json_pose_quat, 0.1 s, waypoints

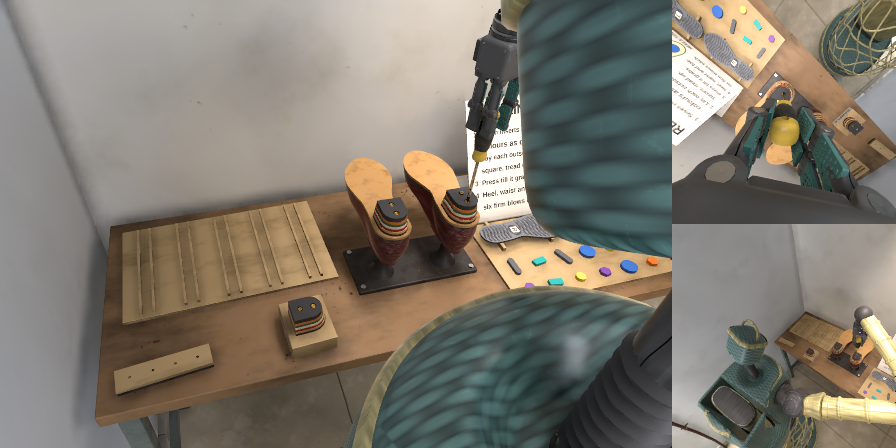R 569 -356 393, 0 -1 -100, -29 96 -1, 30. Base. Camera 2 204 822, 66 -32 -67, -41 -91 3
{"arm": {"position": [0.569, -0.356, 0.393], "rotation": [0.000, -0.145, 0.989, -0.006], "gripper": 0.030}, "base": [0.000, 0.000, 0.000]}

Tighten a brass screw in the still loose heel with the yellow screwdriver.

{"arm": {"position": [0.569, -0.356, 0.391], "rotation": [0.001, 0.177, 0.984, -0.002], "gripper": 0.000}}
